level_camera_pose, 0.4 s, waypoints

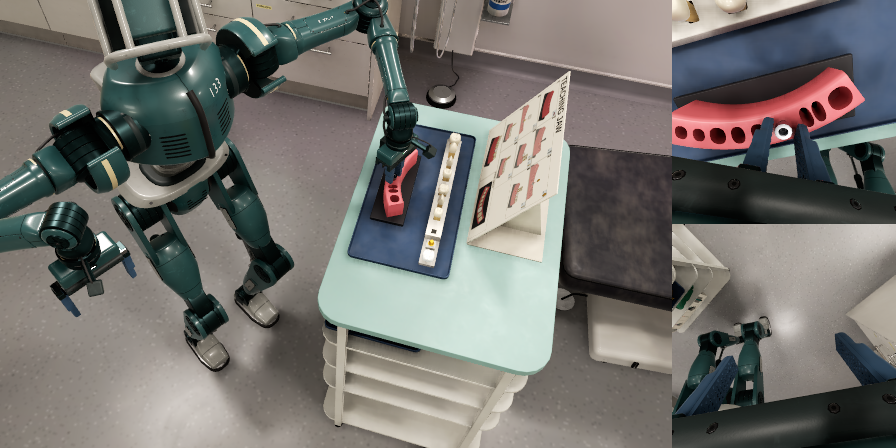R -425 1010 570, 0 100 0, -72 0 -69, 110. L 165 1219 1036, -1 100 -1, -67 -1 -74, 25. Base. Camera 2122, 1 81 58, 100 -1 0
R394752393500600500428500431110 L541805509499600499433499426025 B500500500

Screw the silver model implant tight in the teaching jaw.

L541805509500600500515500401025
